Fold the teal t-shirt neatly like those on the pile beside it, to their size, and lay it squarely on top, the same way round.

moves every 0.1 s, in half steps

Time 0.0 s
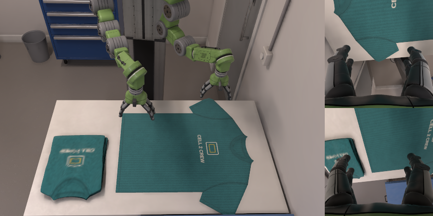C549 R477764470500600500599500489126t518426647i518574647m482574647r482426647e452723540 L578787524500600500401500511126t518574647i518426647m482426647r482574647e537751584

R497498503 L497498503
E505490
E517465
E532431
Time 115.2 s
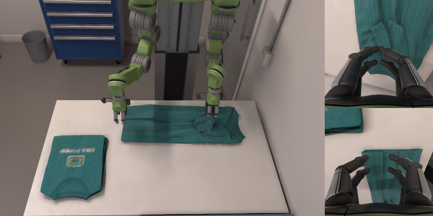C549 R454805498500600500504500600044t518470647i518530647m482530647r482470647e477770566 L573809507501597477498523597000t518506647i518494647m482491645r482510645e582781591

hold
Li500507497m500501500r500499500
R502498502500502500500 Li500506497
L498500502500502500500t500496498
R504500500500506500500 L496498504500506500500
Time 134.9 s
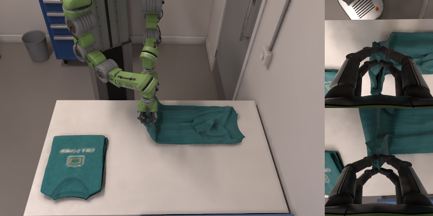C549 R489795487500600500600500498000t518491644i518507644m482507643r482492643e436758537 L489795537500600500600500498000t519509645i518495643m482492644r482508643e490758610

hold
B502503500
B507511500
B513521500
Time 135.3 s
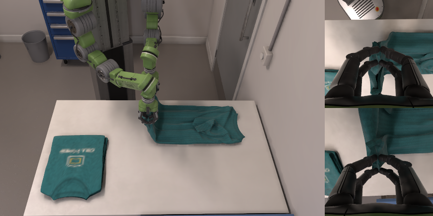C549 R491795486500600500600500498000t518491644i518507644m482507643r482492643e438758537 L491795537501600500600499498000t519509645i518495643m482492644r482508643e493758609

B518531500
B524540500
B529547499
B532553499
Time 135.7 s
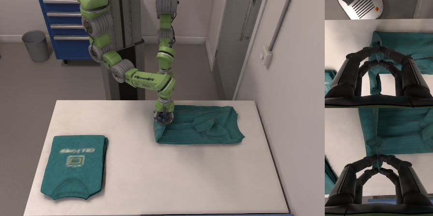C549 R512795487500600500600500498000t518491644i518506644m482507643r482492643e457758537 L513795537500600500600500498000t519509645i518495643m482492644r482508643e511758610

B533556500
B534558500
B534557500
B533555500
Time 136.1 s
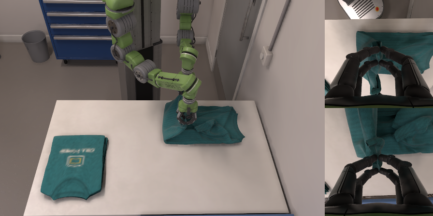C549 R541795487500600500600500498000t518491644i518506644m482507643r482492643e485758537 L542795537500600500600500498000t519509645i518495643m482492644r482508643e539758610

B531551500
B528545499
B523538499
B517529500
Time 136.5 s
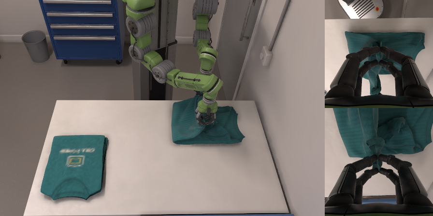C549 R562795487499600500600501498000t518491644i518506644m482507643r482492643e507758537 L563795537499600500600501498000t519509645i518495643m482492644r482508643e562758610

B511519500
B506509500
hold
hold
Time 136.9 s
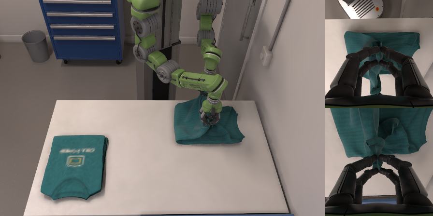C549 R566795487500600500600500498000t518491644i518506644m482507643r482492643e513758537 L567795537500600500600500498000t519509645i518495643m482492644r482508643e568758610

hold
hold
hold
hold
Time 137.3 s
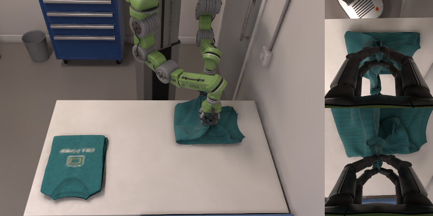C549 R566795487500600500600500498000t518491644i518506644m482507643r482492643e513758537 L567795537500600500600500498000t519509645i518495643m482492644r482508643e568758610

hold
R499500502 L499500502
R502500501 L501502503
R508504502 L508504502
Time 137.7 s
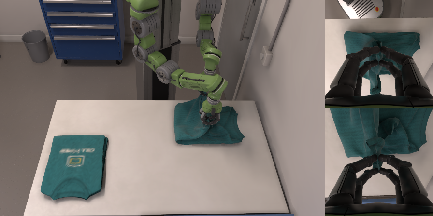C549 R566795487500600500600500498000t518491644i518506644m482507643r482492643e514758537 L567796537500600500600500498000t519509645i518495643m482492644r482508643e568758610

R515506502499500502500e510494495 L513506501499500502500
R520510503e515490495 L519510500
R524512503501498503500e518490494 L524514503501498503500
R528518503501498503500e520492494 L527518502500498504500
